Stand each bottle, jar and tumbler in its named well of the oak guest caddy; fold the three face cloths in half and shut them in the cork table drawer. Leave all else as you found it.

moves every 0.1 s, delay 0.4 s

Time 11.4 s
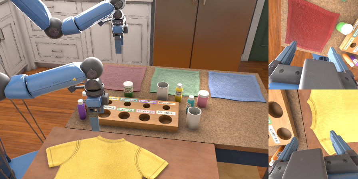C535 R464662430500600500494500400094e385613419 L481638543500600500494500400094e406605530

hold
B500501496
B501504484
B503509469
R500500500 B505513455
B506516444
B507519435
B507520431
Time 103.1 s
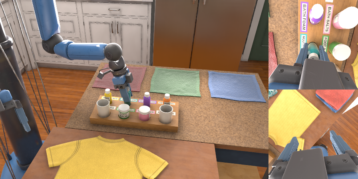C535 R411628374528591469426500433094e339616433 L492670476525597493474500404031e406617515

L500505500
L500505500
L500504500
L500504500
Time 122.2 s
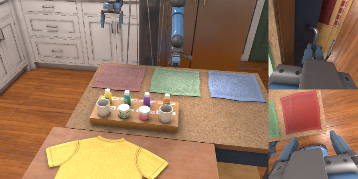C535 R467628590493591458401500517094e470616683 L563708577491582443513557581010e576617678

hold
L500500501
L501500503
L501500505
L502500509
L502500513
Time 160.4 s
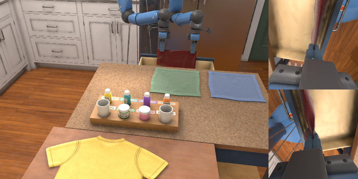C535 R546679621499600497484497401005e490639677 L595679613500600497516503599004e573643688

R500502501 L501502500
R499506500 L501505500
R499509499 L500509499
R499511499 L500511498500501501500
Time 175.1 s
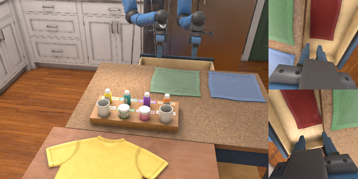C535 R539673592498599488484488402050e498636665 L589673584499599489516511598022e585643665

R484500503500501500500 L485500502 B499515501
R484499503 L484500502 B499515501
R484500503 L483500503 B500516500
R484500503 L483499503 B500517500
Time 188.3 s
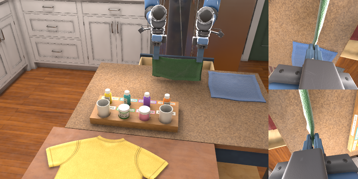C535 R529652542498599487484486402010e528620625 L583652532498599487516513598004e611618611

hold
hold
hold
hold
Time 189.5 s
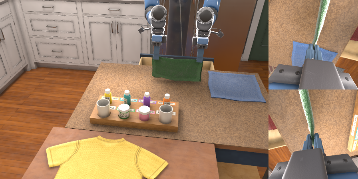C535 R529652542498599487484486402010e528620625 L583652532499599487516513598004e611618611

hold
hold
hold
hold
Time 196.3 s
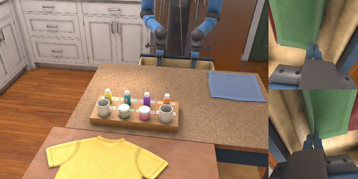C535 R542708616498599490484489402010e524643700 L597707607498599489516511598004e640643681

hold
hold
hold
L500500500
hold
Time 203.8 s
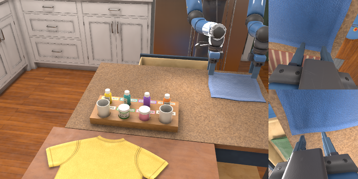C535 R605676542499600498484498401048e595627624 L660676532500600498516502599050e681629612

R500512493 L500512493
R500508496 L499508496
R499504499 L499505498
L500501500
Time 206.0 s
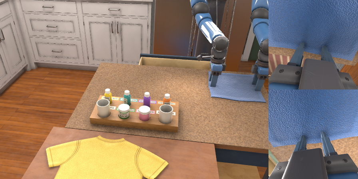C535 R605685529500600500484500401045e596610607 L660685519500600500516500599049e679616596

R500504500500500500494 L500503500501500500494
hold
hold
hold
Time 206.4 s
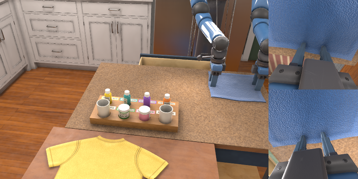C535 R605685529500600500484500401045e596610607 L660685519500600499516501599044e679616596

R500505500
hold
R500504500500500500494 L500503500500500500494
L500504500
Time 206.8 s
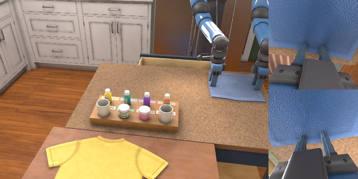C535 R605685529500600500484500401044e596610607 L660685519500600500516500599039e679615596

hold
hold
hold
L500503500
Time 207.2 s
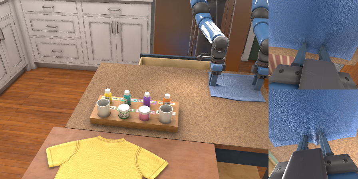C535 R605685529500600500484499401034e596610607 L660685519500600500516500599038e679615596

hold
hold
R500504500501500500494 L500504500500500500494
hold
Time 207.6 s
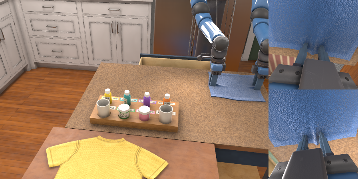C535 R605685529499600499484499401034e596610607 L660685519500600500516500599033e679615596

hold
L500503500
R500504501500500500497
L500504500
R500504501500500500495 L500504500501500500494
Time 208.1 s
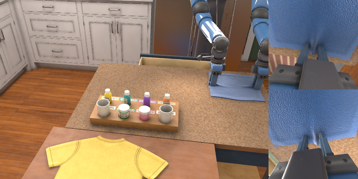C535 R605685529499600500484500401030e596609606 L660685519500600499516501599028e679616596

hold
L500503500500500500500
hold
R500504500501500500494 L500504500500500500494
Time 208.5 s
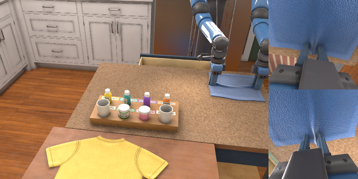C535 R605685529499600500484499401022e596610607 L660685519500600500516500599028e679616596

hold
hold
hold
R500505501500500500494 L500504500501500500494
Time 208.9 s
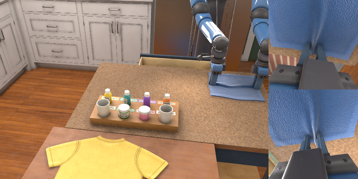C535 R605685529499600499484499401022e596610607 L660685519500600500516500599022e679616596

hold
hold
hold
R500505501501500500496 L500505500500500500496
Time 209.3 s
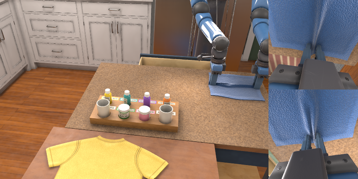C535 R605685529499600500484500401013e596609606 L660685519500600500516500599012e679616596

hold
R500505501501500500497 L500504501
hold
R500505501500500500497 L500504501501500500497
hold
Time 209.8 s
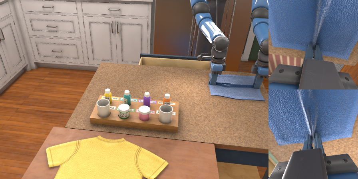C535 R605685529499600499484499401011e596610607 L660685519500600500516500599007e679615596

L500505500
R500506501
hold
L500504501500500500504
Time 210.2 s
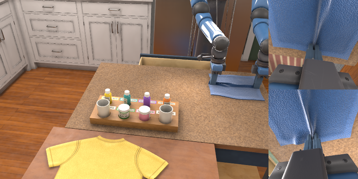C535 R605685529499600499484499401006e596610607 L660685519500600500516500599004e679615596

hold
hold
hold
L500505500
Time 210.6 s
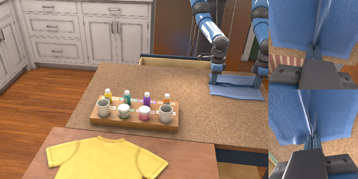C535 R605685529499600499484499401006e596610607 L660685519500600500516500599004e679615596

hold
hold
hold
hold
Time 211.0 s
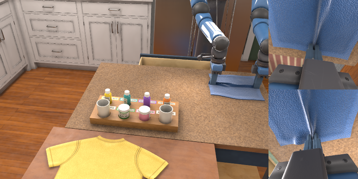C535 R605685529499600499484499401006e596610607 L660685519500600499516501599004e679616596

R500503501 L500502501
R500500501 L500499501500500500500
R500496501 L501495500
R500492501499500500500 L501491501499500500500
R500488501 L500487501498500500500
R499485501498501500500 L500485501498500500500
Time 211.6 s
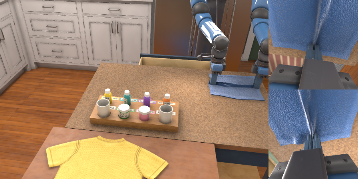C535 R605684529499600499484499401006e596610607 L660685519500600499516501599004e679616596

R499483500498501500500 L500483500498500500500
R499483500498500500500 L500483500498500500500
R500483500 L500483500498500500500
R500483500499500501500 L500483500498500500500
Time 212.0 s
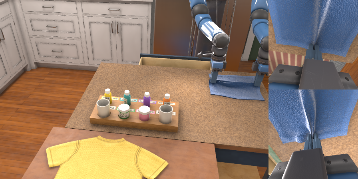C535 R605680529499600498484498401005e596613609 L660680519499600498516502599004e679618598

R500482500498500501500 L500482500498500500500
R500482501498500500500 L501482500498500500500
R499483500498500500500 L500483500498500500500
R499483500498500500500 L500483500498500500500
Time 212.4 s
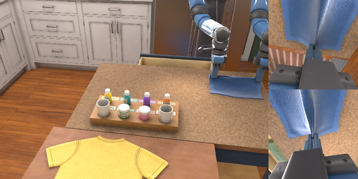C535 R605673529499600495484495401005e596615611 L660673519499600495516505598004e680619600

R499483500498500501500 L500482500498500500500
R500483500498500501500 L501483500498500500500
R500484500498500500500 L501484500498500500500
R500485500 L500485500498499501500
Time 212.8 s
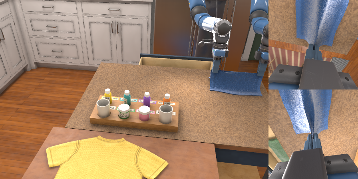C535 R605666529499600492484492402005e596616612 L660666519499600492516508598004e680620600

R500487500499500500500 L500486500
R500488500498500501500 L500489500499500500500
R500490500 L500491499
R500493500 L500493500499500500500
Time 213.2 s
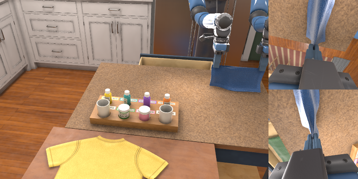C535 R605658529499599489484489402005e596617613 L660657519498599489516511598004e680620600

hold
hold
L500499500
hold
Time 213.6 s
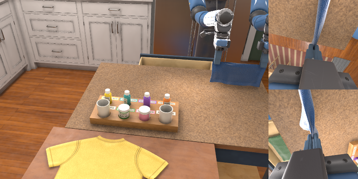C535 R605653529498599488484487402005e596616613 L660653519498599488516512598004e680619600

hold
hold
hold
hold
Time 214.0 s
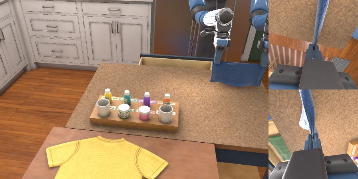C535 R605653529498599488484488402005e597616612 L660652519498599487516513598004e680619600

hold
hold
hold
hold
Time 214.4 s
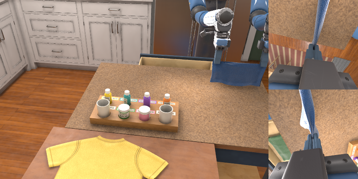C535 R605653529498599488484488402005e597616612 L660652519498599487516513598004e680619600

hold
hold
hold
hold
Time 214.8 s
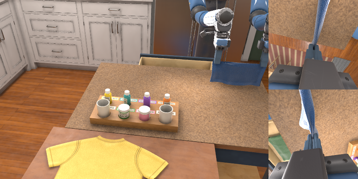C535 R605653529498599488484488402005e597616612 L660652519498599487516513598004e680619600

hold
hold
hold
hold
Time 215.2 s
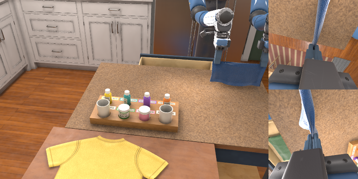C535 R605653529498599488484488402005e597616612 L660652519498599487516513598004e680619600

hold
hold
hold
hold
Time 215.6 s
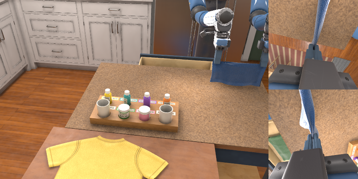C535 R605653529498599488484488402005e597616612 L660652519498599487516513598004e680619600

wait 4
R496499501499501500500 L497500501499500500500
R492499502 L493499502
R489499503498500500500 L490499503498500500500
R486499504 L487499504498500500500
R483499504498500501500 L484499504498500500500
R481498504497500501500 L482499505497500500500
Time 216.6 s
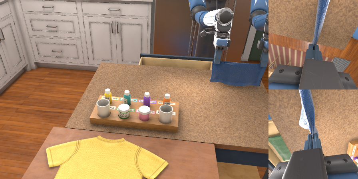C535 R605653529498599487484487402005e596616613 L660652519498599487516513598004e679620600

R478499505496500501500 L479499506496500500500
R475498505496500501500 L475499506496500501500
R472498506496500501500 L472498506496500501500
R469498506496500501500 L470498507496500500500
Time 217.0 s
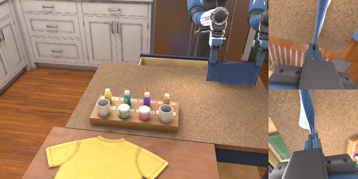C535 R599652530498599485484485403005e593619615 L654652520497599485516516597004e677620602

R467498507496500501500 L468498508496500500500
R466497508495500501500 L466498508495500501500
R465498508495500501500 L466499508495500501500
R465498508496500501500 L466499509496500501500
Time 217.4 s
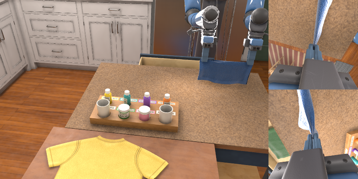C535 R588652532497598479484479404005e589623619 L643652523497598479516521596004e673622605

R465499507497500501500 L466499509497500501500
R465500507497500501500 L466499508497500500500
R465500508 L465500507
R465500508498500500500 L465500507498500500500
